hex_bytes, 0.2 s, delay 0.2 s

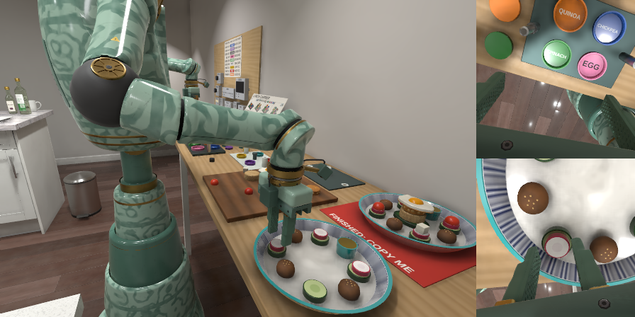R 92 303 421, 0 100 1, 46 1 -89, 36. L -230 165 1241, 0 100 0, 44 0 -90, 110. Base. Camera 357, 1 32 95, 100 -2 0

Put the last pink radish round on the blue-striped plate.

9C85F87F07FE814800A42800800800800800800000800800800
